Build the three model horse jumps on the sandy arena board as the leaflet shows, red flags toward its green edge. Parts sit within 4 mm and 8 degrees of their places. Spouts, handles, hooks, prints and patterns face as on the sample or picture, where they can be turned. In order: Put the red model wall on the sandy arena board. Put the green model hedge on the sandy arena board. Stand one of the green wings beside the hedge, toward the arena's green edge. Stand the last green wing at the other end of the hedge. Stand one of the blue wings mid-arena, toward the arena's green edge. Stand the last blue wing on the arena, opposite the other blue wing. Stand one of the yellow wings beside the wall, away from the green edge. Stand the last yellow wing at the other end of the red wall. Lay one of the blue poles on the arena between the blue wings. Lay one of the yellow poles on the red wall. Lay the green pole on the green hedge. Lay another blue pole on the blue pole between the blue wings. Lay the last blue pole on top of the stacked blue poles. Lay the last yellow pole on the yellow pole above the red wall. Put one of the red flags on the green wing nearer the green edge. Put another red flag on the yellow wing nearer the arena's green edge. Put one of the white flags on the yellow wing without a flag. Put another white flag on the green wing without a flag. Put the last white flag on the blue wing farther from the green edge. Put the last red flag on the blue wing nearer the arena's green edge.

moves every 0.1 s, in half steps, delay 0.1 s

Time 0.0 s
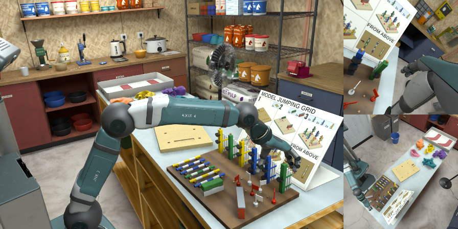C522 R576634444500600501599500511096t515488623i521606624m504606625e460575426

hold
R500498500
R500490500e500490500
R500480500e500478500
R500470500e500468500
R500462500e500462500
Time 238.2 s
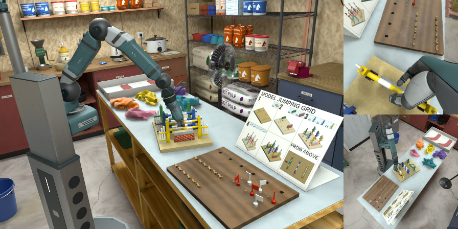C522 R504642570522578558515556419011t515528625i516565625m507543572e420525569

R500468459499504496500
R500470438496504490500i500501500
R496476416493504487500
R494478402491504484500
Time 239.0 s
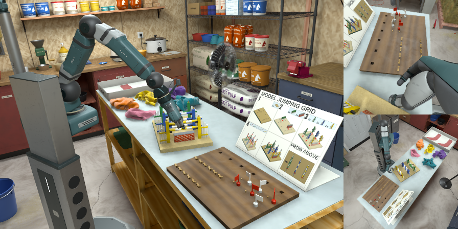C522 R504632541536579550518546413014t515526625i515567625m507543574e412521560

R494482413486502488500
R494486432489502491500
R496492455492502494500
hold
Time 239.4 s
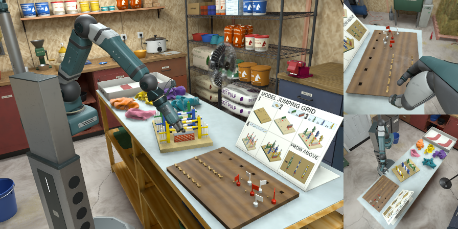C522 R503628523544580542521536409015t515526625i515568625m507544574e409520555

R499500493
R499500499
hold
hold
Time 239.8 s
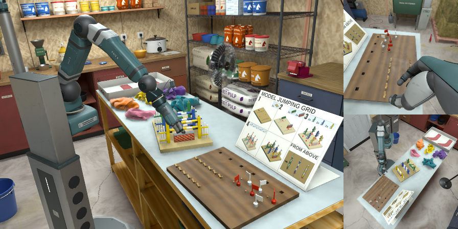C522 R503628520545580540521534408015t515526625i515568625m507544574e409521554

hold
B500500504
B500500512
B500500523
B500500533
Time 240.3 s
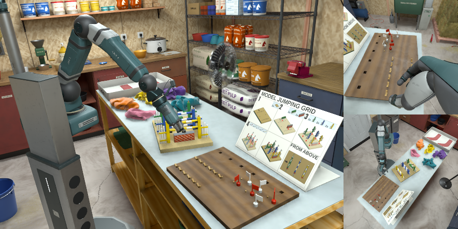C522 R504628523544580541523534409015t515526625i515568625m507544574e409521555

R500500503500500500500 B500500541
B500500549
B500500557
B500500563
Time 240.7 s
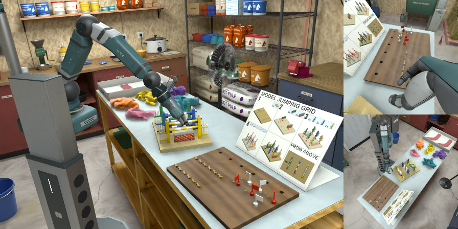C522 R507628542538580547534535413015t515526625i515568625m507544574e410521561

B500500569
R501500501 B500500574
B500500579
B500500581
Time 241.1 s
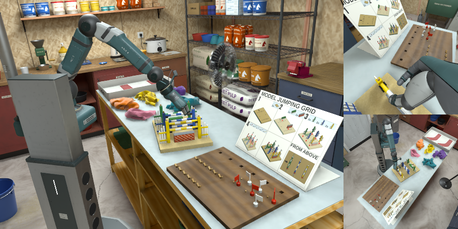C522 R508628573528580554552535422015t515526625i515568625m507544574e409521571

B500500583
B500500584
R499498501 B500500584
B500500583
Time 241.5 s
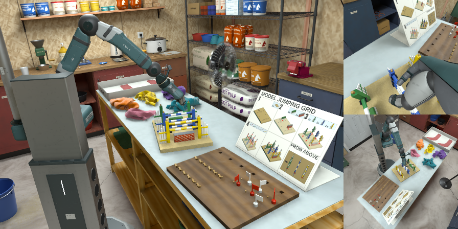C522 R501628608514580559569535436015t515526625i515568625m507544574e405521582

B500500581
R500500500 B500500577
B500500572
B500500567
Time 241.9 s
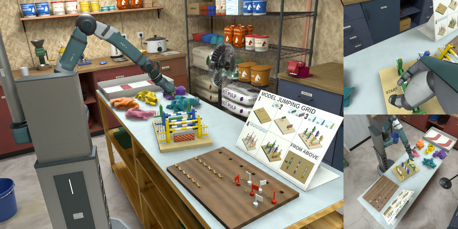C522 R486627640500580560582535454015t515526625i515568625m507544574e399520592

R500500500 B500500560
B500500553
B500500545
R500500500 B500500537
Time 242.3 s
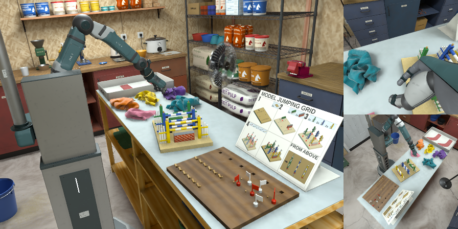C522 R473628658491580560588535467015t515526625i515568625m507544574e393521599

B500500528
R501500499 B500500519
B500500509
R501500499 B496500502
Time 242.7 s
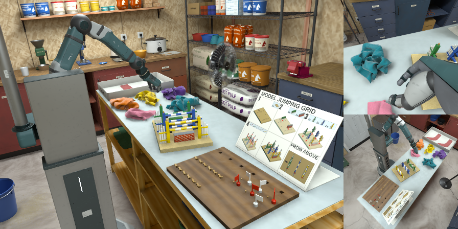C522 R464628668486580559591534475015t515526625i515568625m507544574e389521601

B486500499
B472500499
B459500499
B449500499
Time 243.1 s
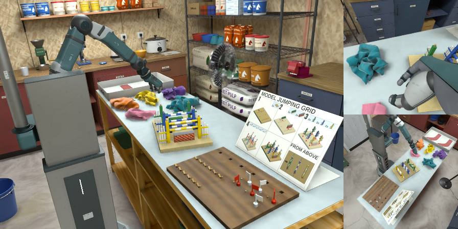C522 R467628661486580558591534475015t515526625i515568625m507544574e392521596

B442500499
B437500499
B435500499
B437500499
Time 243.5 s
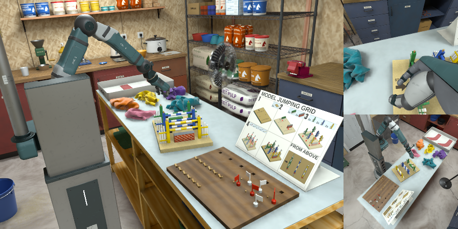C522 R477628642486580558591534475015t515526625i515568625m507544574e403521575

B442500499
B449500499
B458500499
B470500499
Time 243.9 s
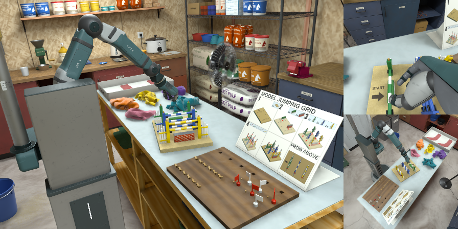C522 R489628620486580559590534475015t515526625i515568625m507544574e414521553

B484500499
B495500497
B501500490
B501500478
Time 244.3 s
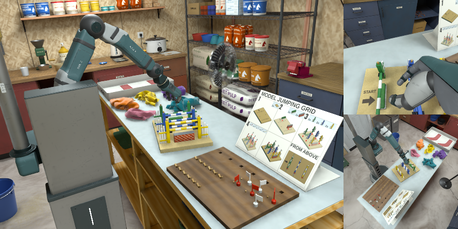C522 R493628612486580559590534474015t515526625i515568625m507544574e418521546

B500500465
R503500497 B500500454
R501500499 B500500444
B500500435
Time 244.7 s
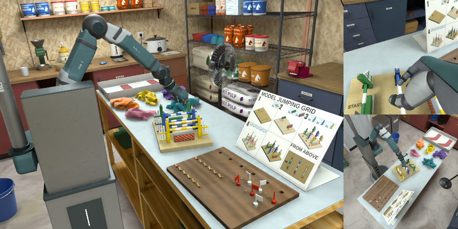C522 R504628599493580560587534465015t515526625i515568625m507544574e422521543

B500500429
B500500424
R500500500500502500500 B500500421
B500500419
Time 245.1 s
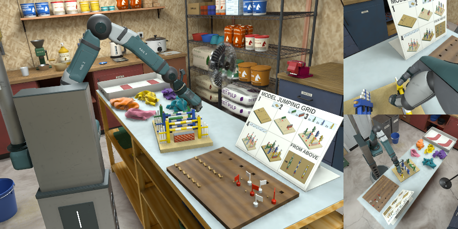C522 R521628573506580560577534447015t515526625i515568625m507544574e429521536

R500500497 B500500421
R499500499500500500500 B500500424
R500498500 B500500428
B500500434
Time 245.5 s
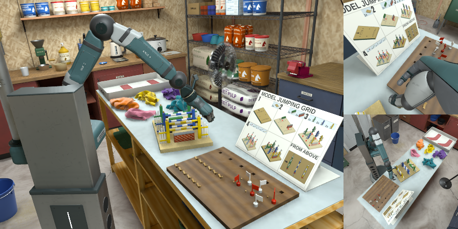C522 R532628544518580558565535432015t515526625i515568625m507544574e434521525

R500500500 B500500443
B500500452
R499500501 B500500463
B500500475
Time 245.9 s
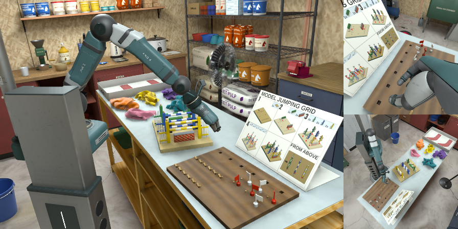C522 R537628517528580553551535421015t515526625i515568625m507544574e437521517

B500500487
R500500503
hold
R500500500
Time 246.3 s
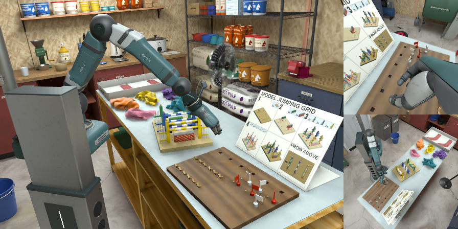C522 R537628512530580553548535420015t515526625i515568625m507544574e437521515

hold
hold
R502502496
R505512476496500496500
R512524451493502490500
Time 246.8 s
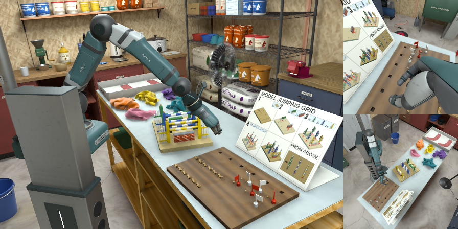C522 R537628512530580552548535420015t515526625i515568625m507544574e438521515

R519538423489502488500
R524548402485502484500
R527554391482502484500
R527556388481502482500
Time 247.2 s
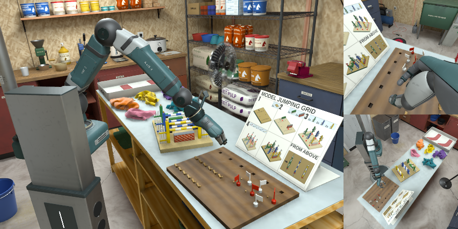C522 R541635498537580546550524417015t515526625i515568625m507544574e443525509

R526554389479502484500
R521550396481502485500
R518540413484502488500
R514530435486502491500
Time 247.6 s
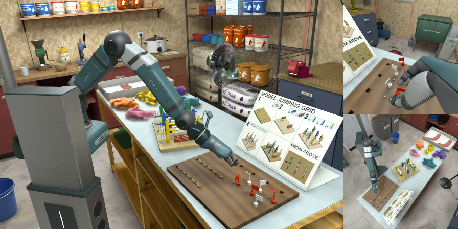C522 R547645478546581536551509414015t515526625i515568625m507544574e452536499

R507516463
hold
hold
hold
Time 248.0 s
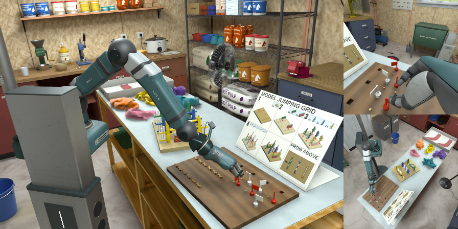C522 R550650467550581530551500414015t515526625i515568625m507544574e455541495

R499500499
hold
R499500499
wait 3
R501514513500498500500
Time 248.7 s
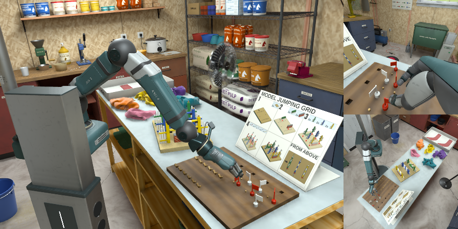C522 R549650466550581529550500414015t515526625i515568625m507544574e455541495

R502528526500496500500
R503538521
R502536509
R499524501
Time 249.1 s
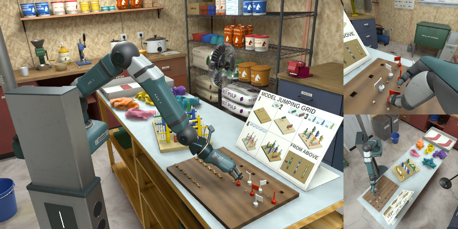C522 R550655470549581530552500415015t515526625i515568625m507544574e457543496

R499508501
hold
Rt500506500i500495500
hold
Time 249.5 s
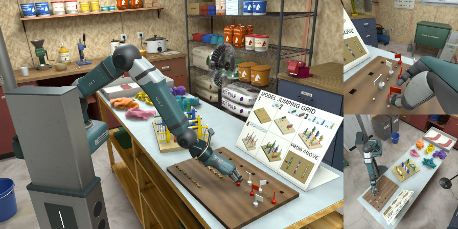C522 R550658470550581530552500415015t515526625i515568625m507544574e459545495

Ri500495500
Rt500505500i500494500
Rt500505500i501495500
Rt500505500i501494500
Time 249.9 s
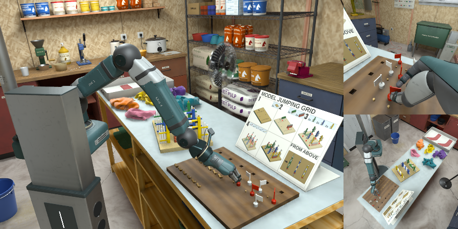C522 R550658470550581530552500415004t515533625i515561626m507544575e459545495

Rt500505500i501494500
Rt500505500i500494500
Rt500505500i501494500
hold
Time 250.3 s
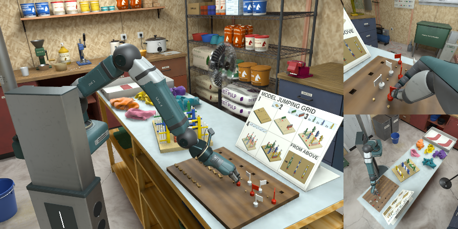C522 R550658470550581530552500415000t515539625i516554626m507544575e459545495

Rt500505498i501494498m500500499
Rt501509497i501491497m500500497
Rt501510496i501493497
Rt501510497i501495498m500500497
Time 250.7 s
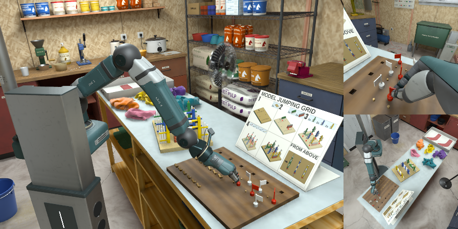C522 R550658470550581530552500415000t515538625i517551625m507544573e459545495

Rm500500497
Rm500500497
hold
R500496500m500500497
R500480500
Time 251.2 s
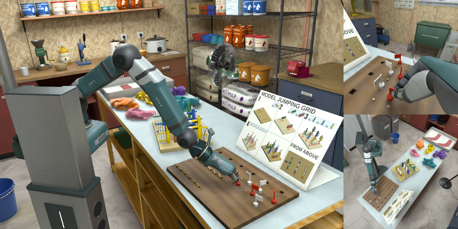C522 R550658470550581530552500415000t515538625i517550625m507544569e459545495

R499458501
R498434504m500500497
R497416508
R494398514500498500500
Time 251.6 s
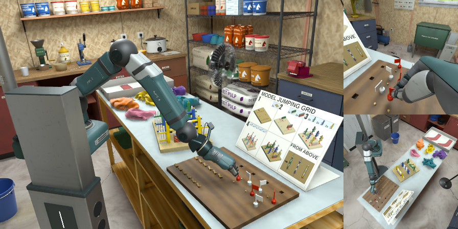C522 R549650470550581530552500415000t515538625i517550625m507544566e455540497

R491386522500496500500t503510497i500497499m500501498
R478394547500494500500
R464418574501490501500
R454452597501486501500
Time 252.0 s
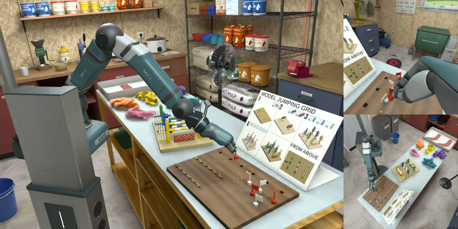C522 R548631474549581531553500415000t514538625i517550625m507545564e443526503

R450482611501484501500
R447498617501482501500
R447502620501480501500
R446502621501480501500
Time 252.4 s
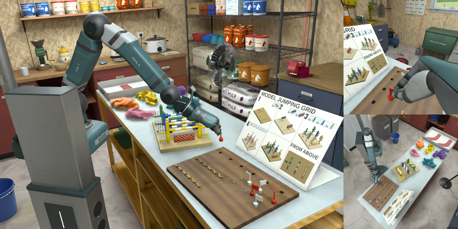C522 R536622497545581537563501422000t514538625i517550625m507545563e432518511

R446500621503478500500t504510496
R447502622503478503500
R447502622503476503500
R446502621503474503500
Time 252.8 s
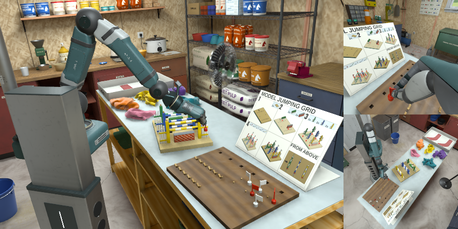C522 R524622521538581545574502433000t515539624i517550625m507545563e424514518

R445500624501474501500
R445500624501472501500
R445502624501472501500
R445502624503472503500
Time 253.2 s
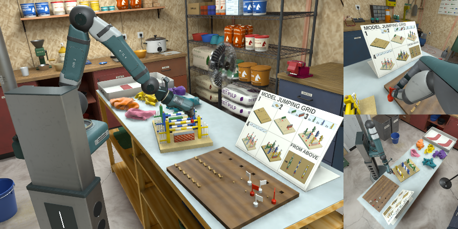C522 R512622545528581551585503448000t515538624i517550625m507545563e417511524

R445502624503470503500
R444500625501468501500
R444500625501468501500
R444500625501470501500
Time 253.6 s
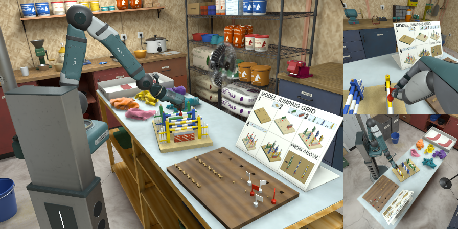C522 R501622569516581556594505466000t515539624i517550625m507545563e413510528

R444500625503470503500
R444500625503470503500
R443502624501470501500
R444502619501472501500
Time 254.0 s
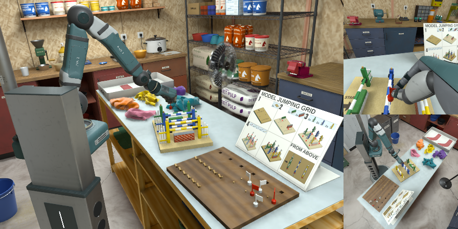C522 R489622593502581559599506487000t515539624i517550625m507545563e412511533

R447500611501474501500
R457500592501480501500
R468500568501486501500
R480500540501492501500
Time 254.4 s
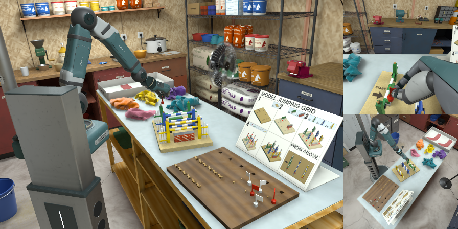C522 R479622614491581559600507505000t515539624i517550625m507545563e413512540

hold
R497500506
hold
hold
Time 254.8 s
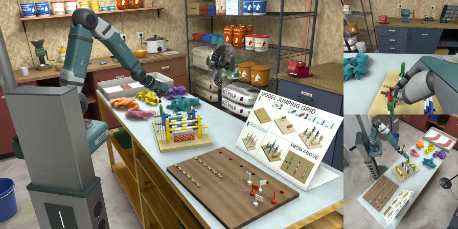C522 R476622619488580559599508509000t515539624i517551625m507545563e413513542

hold
R501500501
hold
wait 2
R501508499504502499500
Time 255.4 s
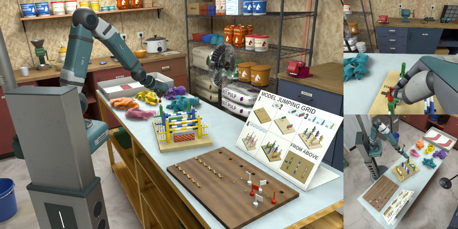C522 R476622620488580559599508509000t515539624i517551625m507545563e414513542

R503518497509504498500
R501520499
R501518499
R500514500
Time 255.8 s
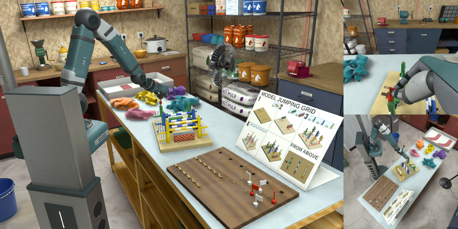C522 R477625620490578562600507507000t515539624i517551625m507545563e415514544

R500514500
hold
hold
hold
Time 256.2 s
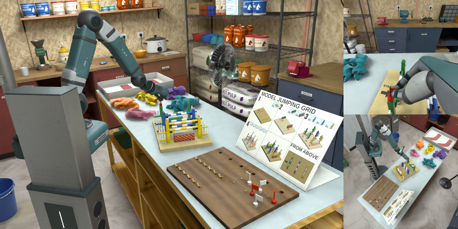C522 R477627620490578562600507507000t515539624i517551625m507545563e417515546

hold
hold
Rt502505499i500498500
Rt499500500i500501500
Rt500498500i500502500
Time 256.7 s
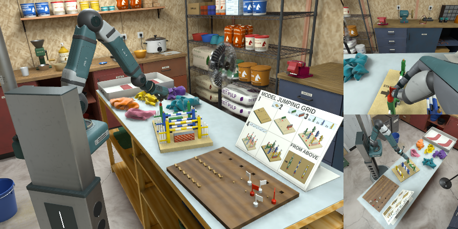C522 R477627620490578562600507507000t515539624i517552626m507545563e417515545

Rt500495500i499503501
Rt501490500i498512500m500499503
Rm500497504
Rt500497500i499508499m500499507
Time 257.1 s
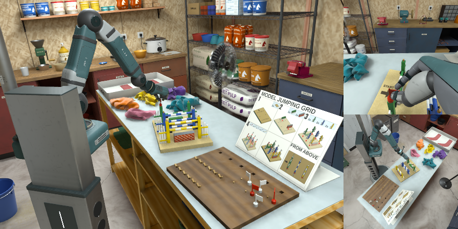C522 R477627620490578562600507507004t515532624i516558626m507544564e417515545

Rt500501500i500502500m500500504
R500488500m500500503
R500466500i500499500m500500502
R499442499
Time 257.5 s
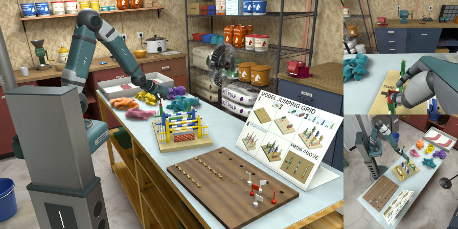C522 R477627620490578562600507507008t515531624i515563626m507543569e416515545

R499426499m499500502
R500424500m499500502
R500434500m500500502
R500454500m500500502
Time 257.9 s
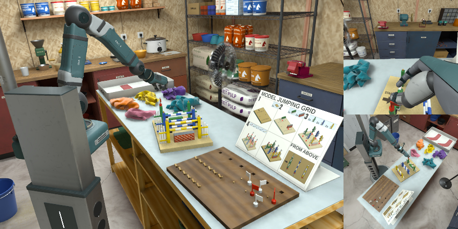C522 R477611619491578562600506507007t515531624i515563626m506543572e409511537

R500478500
hold
Rm500501501
hold
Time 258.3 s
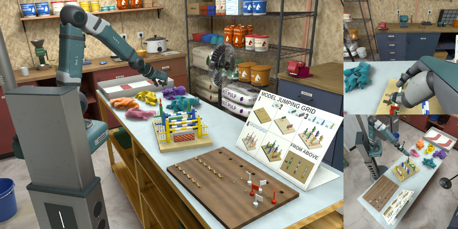C522 R477606619491578562600506507007t515531624i515563626m506543574e405510534

R499514501
R499534501
R499554501
R497564503
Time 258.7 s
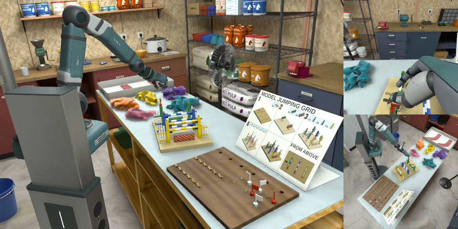C522 R476611620490578562600507507007t515531624i515563626m506544574e407510535

R496564501
R497558500
R497550500
R500544500
